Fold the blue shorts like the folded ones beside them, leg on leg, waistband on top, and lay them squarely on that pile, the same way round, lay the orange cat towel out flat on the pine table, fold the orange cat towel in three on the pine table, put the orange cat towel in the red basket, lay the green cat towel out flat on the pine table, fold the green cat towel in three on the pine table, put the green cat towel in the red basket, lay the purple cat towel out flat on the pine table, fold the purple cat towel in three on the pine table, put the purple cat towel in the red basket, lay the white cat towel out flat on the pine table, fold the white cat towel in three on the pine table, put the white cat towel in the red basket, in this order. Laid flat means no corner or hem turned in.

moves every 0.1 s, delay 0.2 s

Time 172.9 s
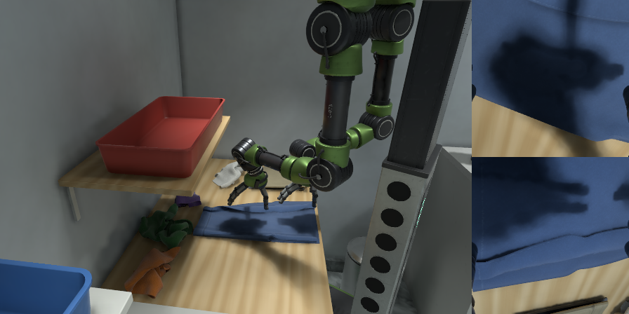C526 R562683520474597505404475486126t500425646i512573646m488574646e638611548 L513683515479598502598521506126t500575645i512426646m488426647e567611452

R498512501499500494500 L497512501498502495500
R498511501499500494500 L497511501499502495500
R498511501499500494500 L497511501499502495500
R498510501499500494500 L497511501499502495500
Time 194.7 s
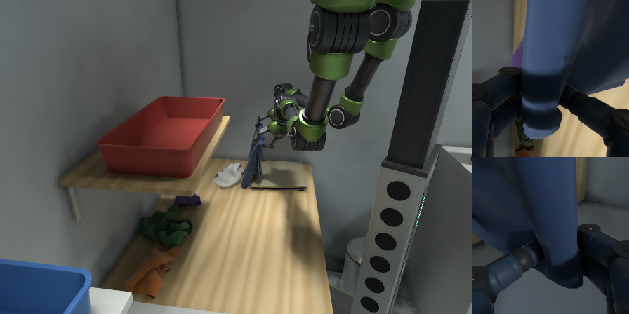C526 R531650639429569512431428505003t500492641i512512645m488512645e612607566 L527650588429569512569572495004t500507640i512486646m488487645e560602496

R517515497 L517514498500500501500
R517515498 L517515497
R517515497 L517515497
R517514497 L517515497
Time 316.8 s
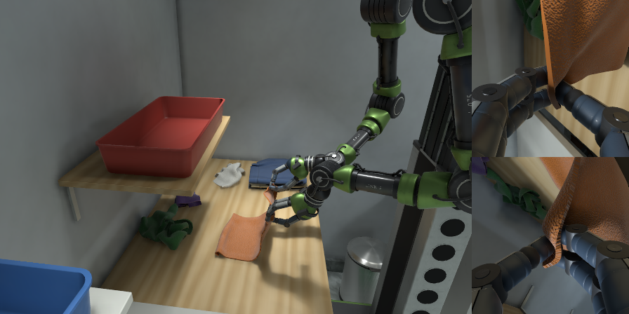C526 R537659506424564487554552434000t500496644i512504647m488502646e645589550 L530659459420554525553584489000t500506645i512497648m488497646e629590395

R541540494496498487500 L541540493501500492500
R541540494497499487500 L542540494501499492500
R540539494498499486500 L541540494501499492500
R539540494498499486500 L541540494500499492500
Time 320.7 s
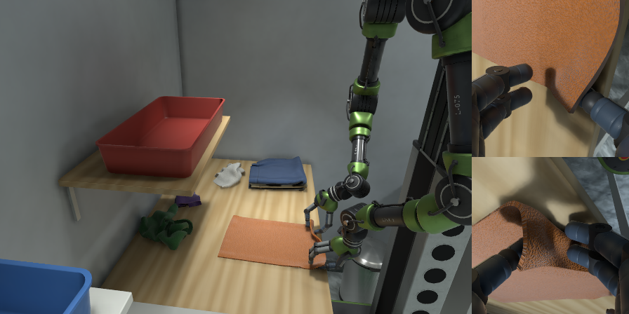C526 R576699500462591481572516433025t500479644i512521646m488521646e626590557 L570699453439576522576564491029t500523645i512476646m488477646e618589384

R511501502503500493500 L510501498497500492500t500505501
R511501502503500494500 L511501499497500493500t500506501
R512500502503500494500 L511501499497500493500
R512500501503500494500 L511500499497500493500t500506501
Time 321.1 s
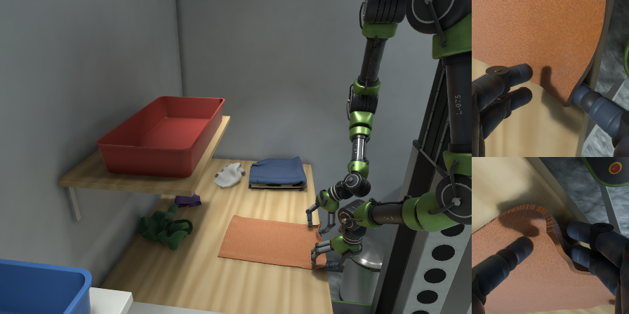C526 R579700501469594484573513433030t500476645i512523646m488523647e626590558 L572699453446582520581557489029t500522646i512476646m488477646e619589385

R512500501502500494500 L511500498498500493500t500506501
R512500502502500494500 L510500499498500494500t500501500
R512499502502500495500 L510500498498500494500t500497499
R512499502502500495500 L511500499498500494500
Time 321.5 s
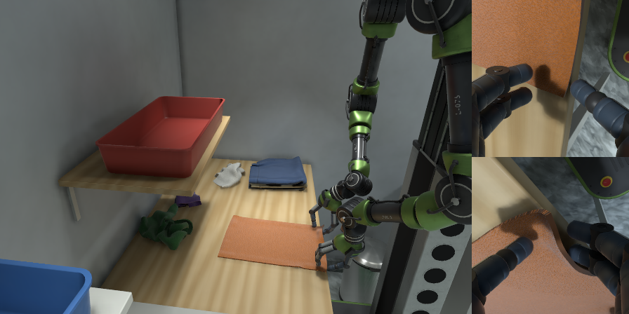C526 R584700501477596487574509434030t500476645i512523647m488523647e625590559 L577699452453587517586549487034t500528646i512476646m488477646e619589385

R512499502502500495500 L511499499498500494500
R511499502502500494500 L511499499498500494500
R509498503503500494500 L509498499498500493500
R506497503503500494500 L507497499497500493500
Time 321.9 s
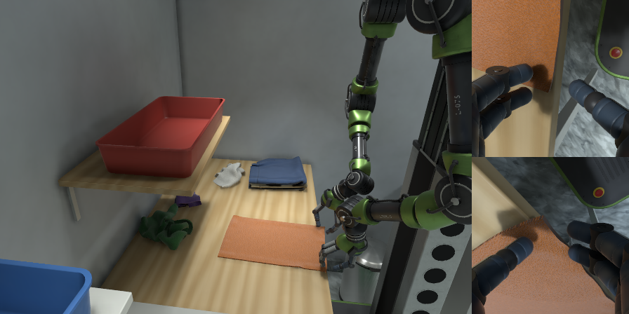C526 R588700502482598489575507434030t500476645i512523647m488523647e624590560 L580699452459590515589543486031t500525645i512476646m488477646e619589385

R503494503502500495500 L505494500498500494500
R501491503502500496500 L503491500498500496500
R501488502 L502489499499500497500
R500487501501500498500 L501489499499500498500
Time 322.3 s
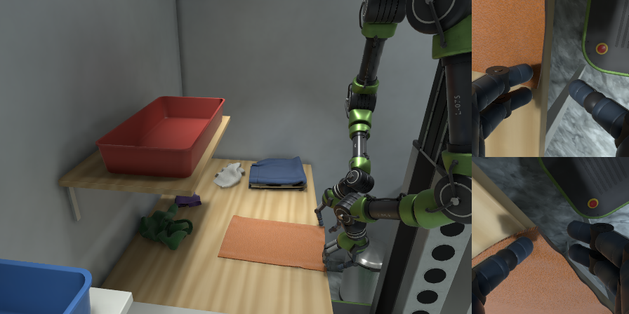C526 R590699503488599493575504434030t500476645i512523647m488523647e625589560 L583698451466593513592536485031t500525645i512476646m488477646e619590386

R500488501 L500489499499500498500
R500488501501500499500 L500489500499500498500
R500489501501500499500 L500489500499500498500
R500490501 L501490500
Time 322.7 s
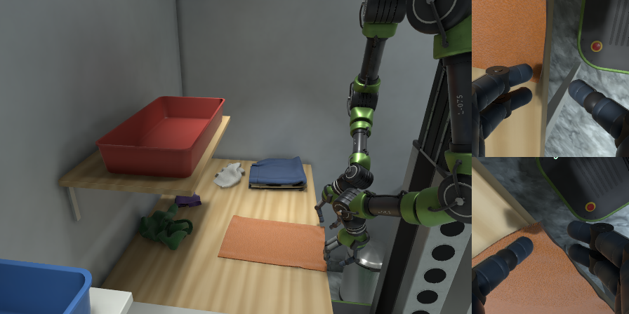C526 R590695504491599494575503434030t500476645i512523647m488523647e628588562 L583695451469594512593533485031t500525645i512476646m488477646e621589386

R500492500 L500492500
R500494500 L500495500500500499500
L500497500
hold
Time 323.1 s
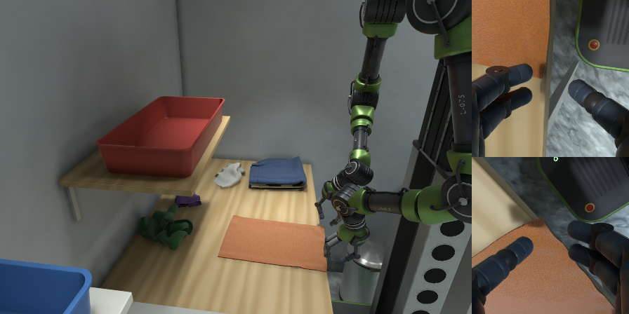C526 R590691504492600495575502434030t500476645i512523647m488523647e629587564 L583691451471595511594531484031t500525645i512476646m488477646e622589385

hold
hold
R496497502501500499500 L496497500498504500500
R491493504 L491493500496508501500
R483489507502499499500 L483489500494513502500
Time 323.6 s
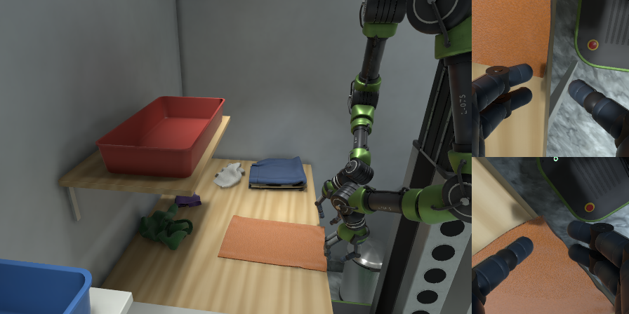C526 R590691504492600495575503434030t500476645i512523647m488523647e629587564 L583691451471595511594530484031t500525645i512476646m488477646e622589385

R477486509502498500500 L478486500492517502500
R473485510503498500500 L475485501490520503500
R472485510503498500500 L474485501490522503500
R472486510503498500500 L474486500490522503500
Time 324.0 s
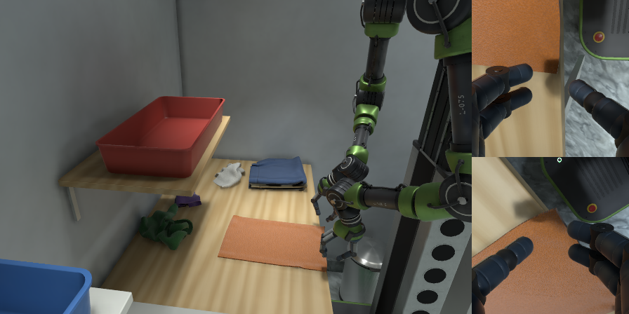C526 R585688506494600496576503435030t500476645i512523647m488523647e635587562 L579688451471595510591530470031t500525645i512476646m488477646e622590388

R472486509502498500500 L473487500490522502500
R473488509502497500500 L474488500491522502500
R474489508502497500500 L474489500492522502500
R474491508502496500500 L475491499493522502500
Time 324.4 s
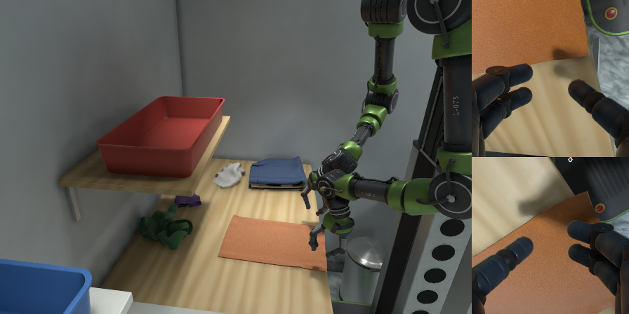C526 R574682510494600499578504437030t500476645i512523647m488523647e645588553 L569682451470595506576528442031t500525645i512476646m488477646e619592395

R474492507 L474492500493523502500
R475493507501496500500 L475493499494523501500
R476493507501496500500 L475493499494523501500
R476493507501495500500 L475493498495523501500
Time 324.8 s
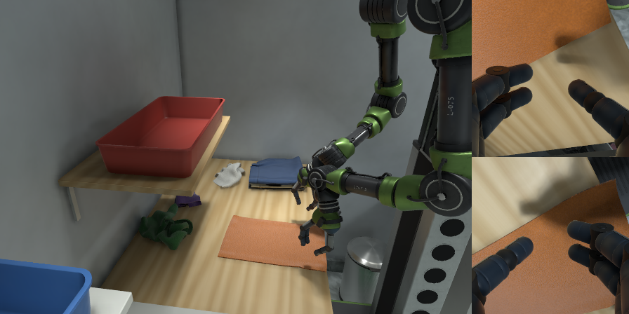C526 R567679512495600501580504440030t500476645i512523647m488523647e647589548 L561679451470595507560524424031t500525645i512476646m488477646e617593398

R476493506500496500500 L475494499495523501500
R476494506500496500500 L475494499495523500500
R476494506500496500500 L476495500495524500500
R476495506500495499500 L476495499495524500500
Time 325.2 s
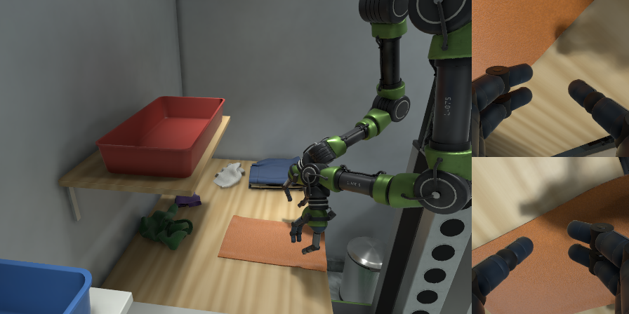C526 R558677515496600501583504445030t500476645i512523647m488523647e646590541 L552677451472596509536519409031t500525645i512476646m488477646e616594401

R477495505500495499500 L475495500495523501500
R477495505500495499500 L475495501495523501500
R478496504501496499500 L476495502495523501500
R477495504501496500500 L476495503495523500500
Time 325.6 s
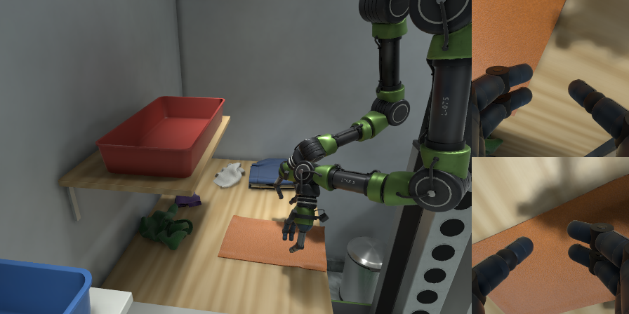C526 R549675517497600501586503450030t500476645i512523647m488523647e642592535 L542675451475596511506513401031t500525645i512476646m488477646e614595405

R478495503500496500500 L476495504495523500500
R477495502500495500500 L476495505495523500500
R478496502500495499500 L477495506495524500500
R478496502500495499500 L477495507495524500500
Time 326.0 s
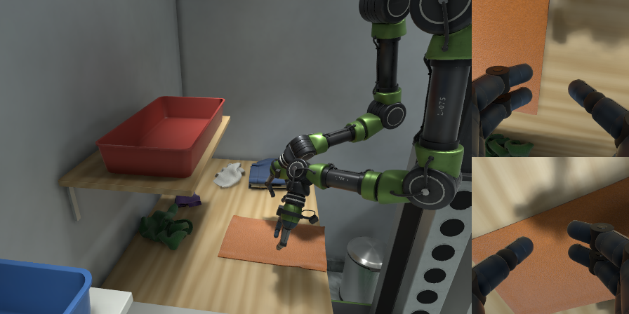C526 R541674518497600501589503454030t500476645i512523647m488523647e637594531 L534674452479597512478508403031t500525645i512476646m488477646e612595409

R478496502500496499500 L477496507495523500500
R478496501500496499500 L477496509495523500500
R478496500500496500500 L477496510495523500500
R479496500500495500500 L478496510495523499500
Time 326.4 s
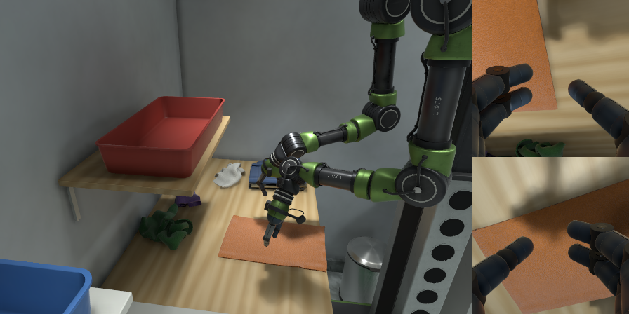C526 R534673518499600501591502459030t500476645i512523647m488523647e632595529 L527673454483598512455503411031t500525645i512476646m488477646e609596411

R479496500500495500500 L478496510495523499500
R479496500500496499500 L478496510495524499500
R479496500500496499500 L477496511495524500500
R480496500500496499500 L478497511495523499500
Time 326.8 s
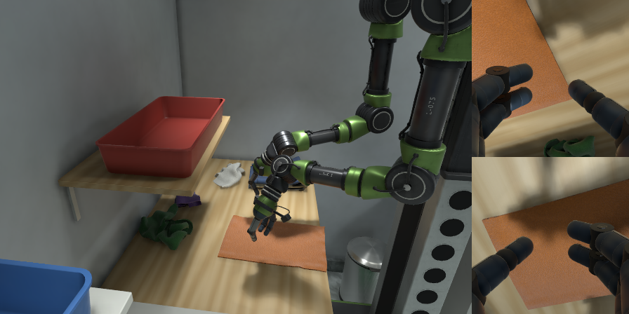C526 R526672519499600501593501464030t500476645i512523647m488523647e626596528 L519672458487599510432499426031t500525645i512476646m488477646e605596415

R480497500500496500500 L478496511496523499500
R480497501500496500500 L479497511496523499500
R481497501500496500500 L478497511496524499500
R481497501500496500500 L479497511496524498500
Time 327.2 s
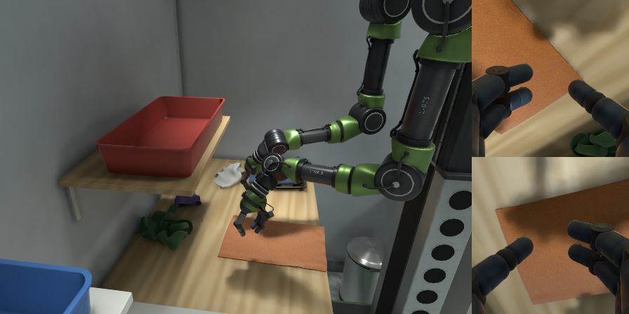C526 R519671518500600501595500468030t500476645i512523647m488523647e619596526 L511671461491599507415496448031t500525645i512476646m488477646e600596418

R482497500500496500500 L479497512497524498500
R482497500500496500500 L479497512497523498500
R482498500500496500500 L479498513497523498500
R484498500500496501500 L481498512497521498500
